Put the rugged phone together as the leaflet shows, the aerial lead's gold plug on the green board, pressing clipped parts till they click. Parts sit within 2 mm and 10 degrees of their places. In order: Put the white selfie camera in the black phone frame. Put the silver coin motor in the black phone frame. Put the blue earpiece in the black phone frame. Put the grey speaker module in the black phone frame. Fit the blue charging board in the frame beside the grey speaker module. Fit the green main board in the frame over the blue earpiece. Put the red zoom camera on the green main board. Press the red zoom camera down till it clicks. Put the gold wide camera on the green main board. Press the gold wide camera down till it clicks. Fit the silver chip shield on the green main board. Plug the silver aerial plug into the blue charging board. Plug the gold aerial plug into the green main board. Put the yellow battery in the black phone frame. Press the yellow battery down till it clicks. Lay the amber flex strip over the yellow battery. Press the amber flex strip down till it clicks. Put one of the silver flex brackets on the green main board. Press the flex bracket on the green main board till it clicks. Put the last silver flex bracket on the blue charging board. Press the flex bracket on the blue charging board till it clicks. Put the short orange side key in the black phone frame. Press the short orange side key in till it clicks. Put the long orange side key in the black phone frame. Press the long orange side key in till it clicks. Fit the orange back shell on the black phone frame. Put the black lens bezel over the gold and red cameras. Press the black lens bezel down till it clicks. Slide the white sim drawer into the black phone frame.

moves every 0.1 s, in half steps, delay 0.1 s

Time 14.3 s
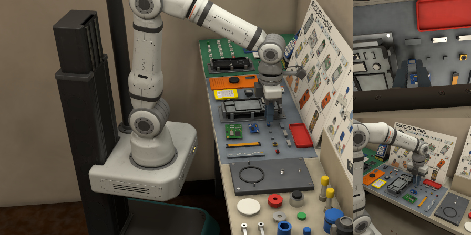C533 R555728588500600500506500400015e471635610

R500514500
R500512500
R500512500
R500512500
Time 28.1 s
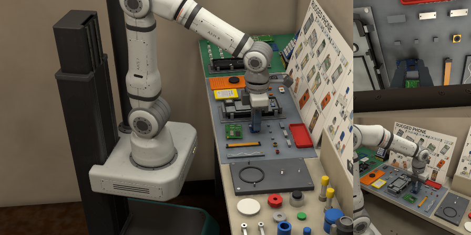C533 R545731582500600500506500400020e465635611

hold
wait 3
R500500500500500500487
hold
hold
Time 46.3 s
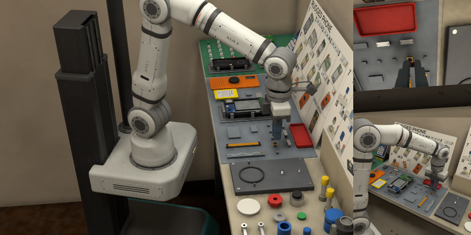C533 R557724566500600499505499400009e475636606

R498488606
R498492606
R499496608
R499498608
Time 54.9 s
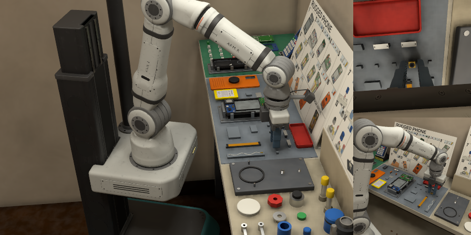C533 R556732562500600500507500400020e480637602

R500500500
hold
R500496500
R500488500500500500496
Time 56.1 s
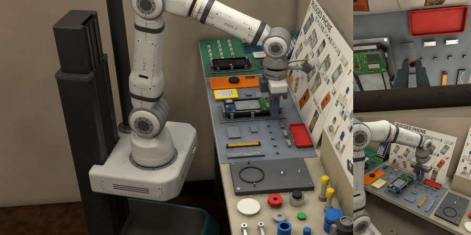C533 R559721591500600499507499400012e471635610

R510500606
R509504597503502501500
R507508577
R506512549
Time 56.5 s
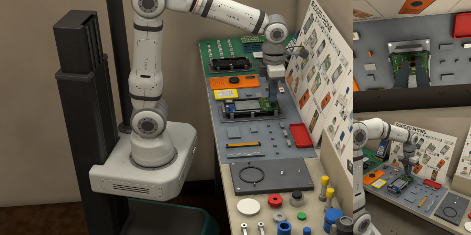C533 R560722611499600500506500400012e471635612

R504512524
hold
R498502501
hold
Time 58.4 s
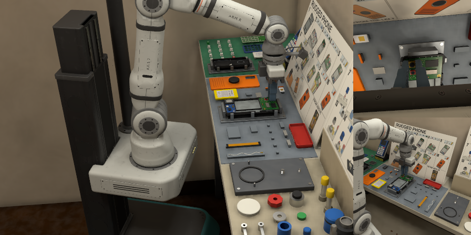C533 R560725614499600500506500400012e473635612

R500498500
R500488500
R501482504
R499490513501500497500
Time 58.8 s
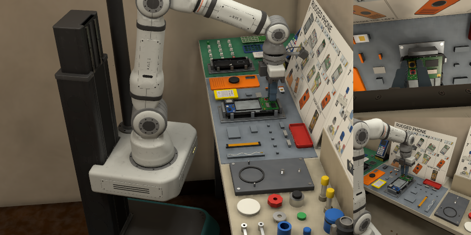C533 R561724614498600500506500400016e473635612

R499498517
R499504513
R500508507
R499508503
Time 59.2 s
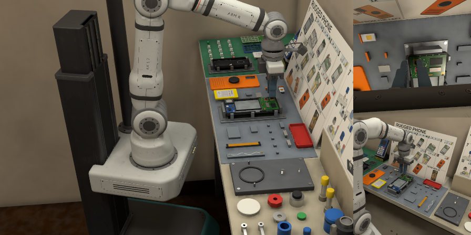C533 R560724617499600500506500400016e472635612

R499508503
R500508500
R500510500
R500512500
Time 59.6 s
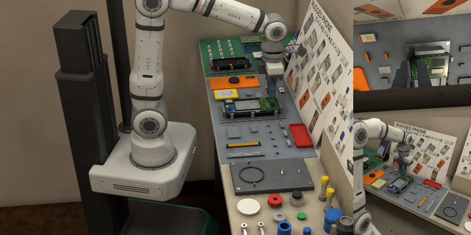C533 R560725618500600500506500400016e473635612

R500512500
hold
R500508500
R500504500
R500502500
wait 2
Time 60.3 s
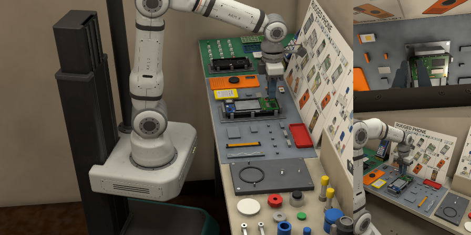C533 R560725618499600500506500400016e473635612

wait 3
R500494500500500500520
R499488503
R494482513
R485482529
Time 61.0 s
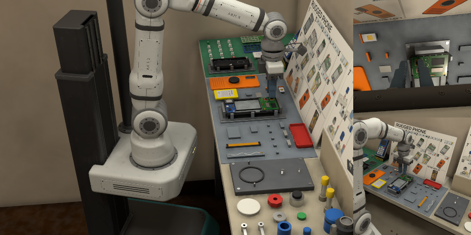C533 R560723619499600500506500400029e471635612

R476492551
R470506567500502500500
R472522564
R477532549
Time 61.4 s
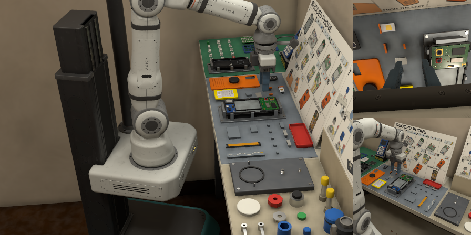C533 R554724631500600500505500400036e468635613

R487534528
R495528510
R499514503
hold
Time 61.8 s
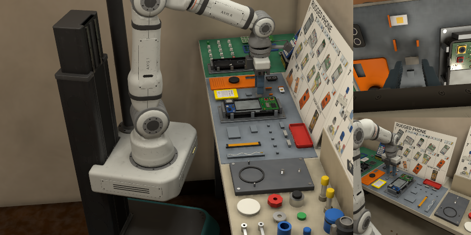C533 R553729635499600500505500400036e469635614

R500500500
hold
hold
R500510500
R500520500
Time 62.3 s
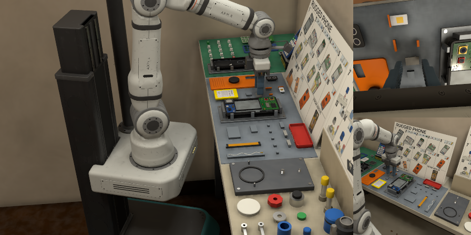C533 R553730635500600500505500400036e469635614

R500522500
R500516500
hold
hold
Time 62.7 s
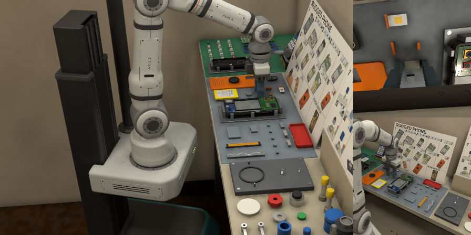C533 R553734635499600500505500400036e471635614

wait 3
R500500500500502500483
hold
R500500500500500500500
hold
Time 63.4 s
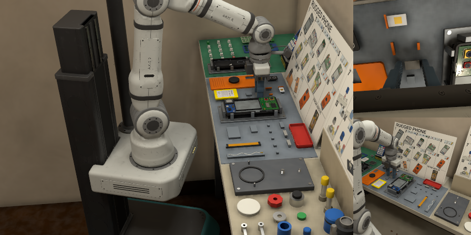C533 R553734635499600500504500400031e471635614

hold
hold
R500496500
R500490500
R499478496
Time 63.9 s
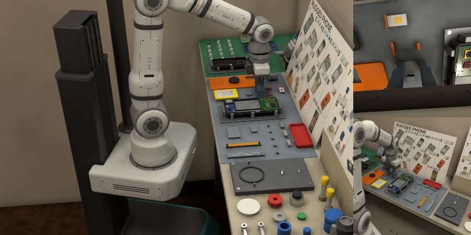C533 R553733635499600500504500400027e471635614

R502466489
R507458471
R516458444
R522464421500498500500
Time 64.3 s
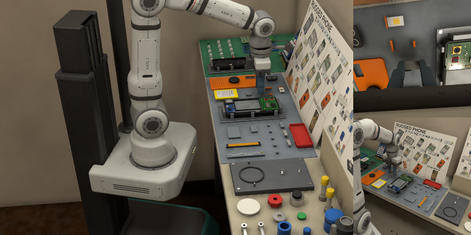C533 R554726630499600500504500400027e468635613

R524476408
R523490411
R521500422
R517506441
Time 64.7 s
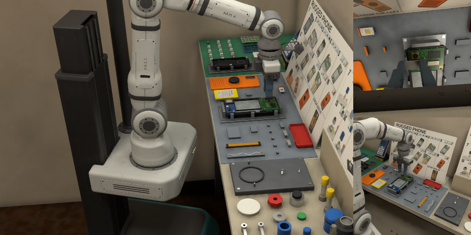C533 R559721612499600501505501400027e470635612

R511514462
R505514482
hold
hold
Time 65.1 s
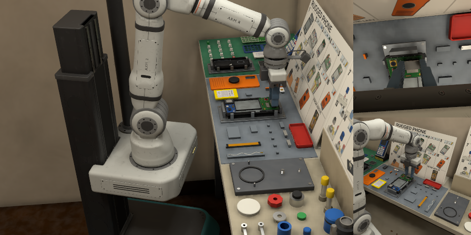C533 R561724605500600500505500400027e472635611

R500500500500498500500
hold
hold
R500502500
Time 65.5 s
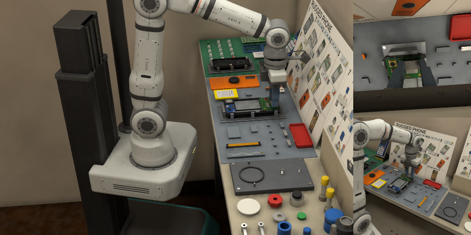C533 R561724605500600500506500400027e472635611

R500506500499502503500
R500508500
R500508500
R500508500
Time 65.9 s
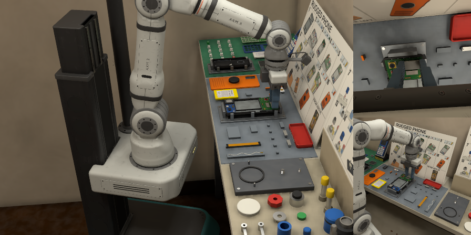C533 R561725605498600500505500400027e474635611

R500508500
R500510500
R500514500
R500516500
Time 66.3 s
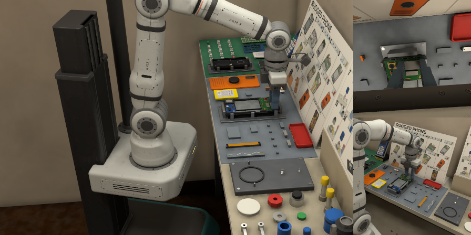C533 R561726605499600500505500400027e474635611

hold
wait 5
R500508500
R500504500
R500500500
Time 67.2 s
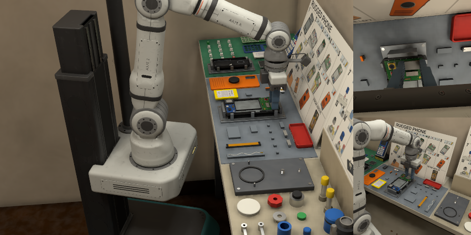C533 R561726605499600500505500400027e474635611

R500498500
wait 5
R500498500500500500510
R500498500500500500504
hold
hold
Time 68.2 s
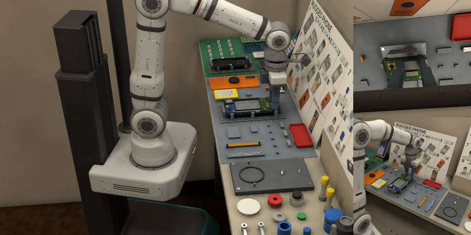C533 R561726605499600500505500400037e474635611

R500494500
R500486500
R491482489
R478484469
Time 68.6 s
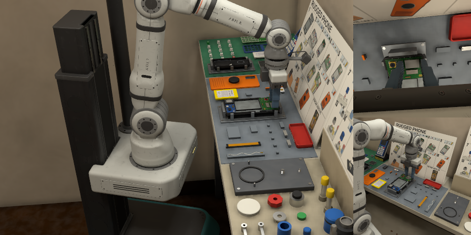C533 R560723604499600500505500400031e472635611

R461488444
R448492424
R439496414500502500500
R436500410
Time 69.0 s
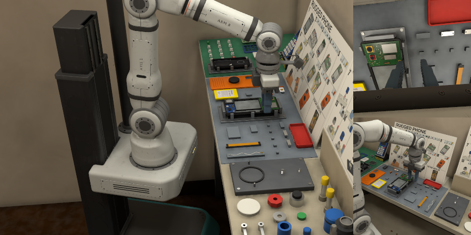C533 R550721589499600501505501400031e464635611

R435502408
R437502407
R435504408497502499500
R438508409
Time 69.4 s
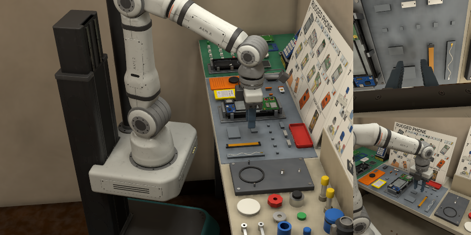C533 R536722570500600501504501400031e459635613

R440512415
R447516422
R458518439
R475520462
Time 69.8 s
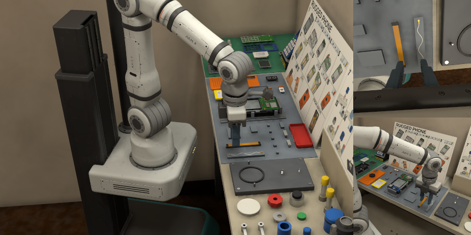C533 R525725554500600500503500400031e460635613

R489518483
R497510495
hold
hold
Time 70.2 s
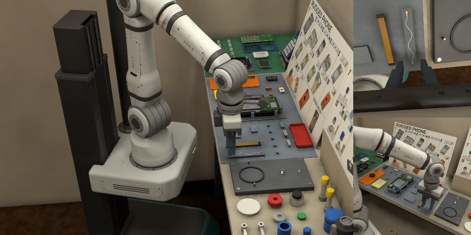C533 R524727552499600500504500400031e461635612

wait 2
R500504500500500500482
R500508500
R502510499
R501510497500498500500
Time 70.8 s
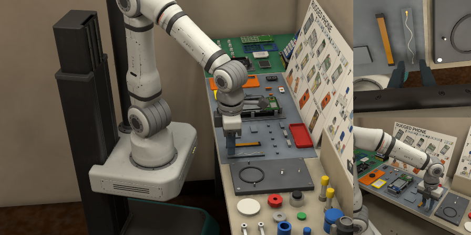C533 R524729552499600500504500400018e462635612

R499512498
R500512500
R500510500
R500510500
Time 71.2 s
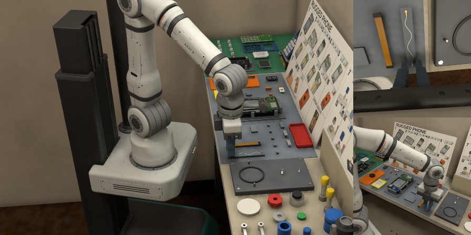C533 R524731551499600500504500400013e463635611

hold
hold
hold
hold
hold
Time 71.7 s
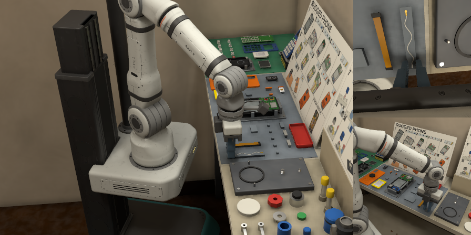C533 R524732551499600500504500400013e463635611

R500500500500500500487
hold
hold
hold
R503492501
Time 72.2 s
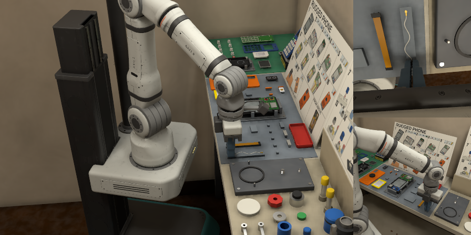C533 R524732551499600500504500400002e463635611

R506476501
R513456501
R522438500
R534428501
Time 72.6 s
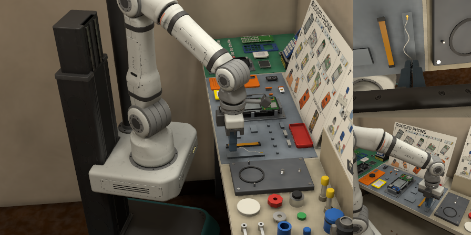C533 R526725552499600500504500400002e462635612

R544426502
R548428511
R545432525
R540442546
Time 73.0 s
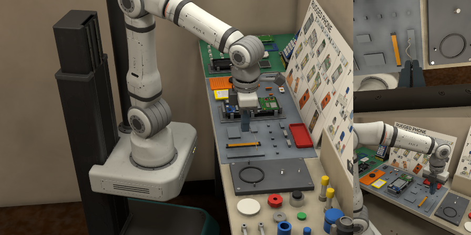C533 R536708554499600499504500400002e463635611

R533458565502498499500
R528476580
R526490583
R525498586
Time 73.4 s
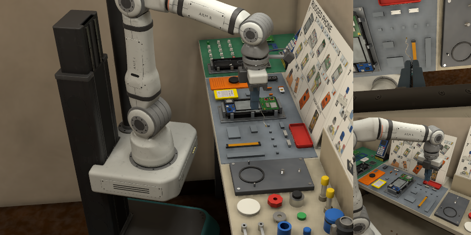C533 R543702570499600499505500400002e460635613

R524504587
R524506587
R524506585
R523506576
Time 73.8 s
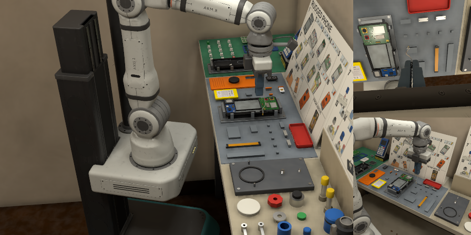C533 R548703588499600499505499400002e458635613

R520506563
R515506548
R510504534
R506502520
